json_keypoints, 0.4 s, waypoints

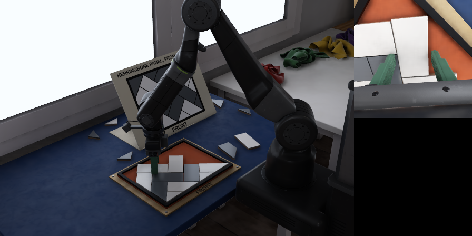R 439 219 35, 0 0 -100, 71 -71 0, 58. Base. Camera -539 1053 903, 63 -61 -47, -70 -72 -1
{"arm": {"points": [439.4, 219.1, 155.1, 411.5, 246.5, 35.1, 466.7, 191.0, 35.1]}, "base": [0.0, 0.0, 0.000]}

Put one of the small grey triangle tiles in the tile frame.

{"arm": {"points": [457.5, 220.1, 169.8, 430.7, 241.1, 49.8, 483.5, 197.9, 49.8]}, "base": [-0.1, 0.0, 0.000]}
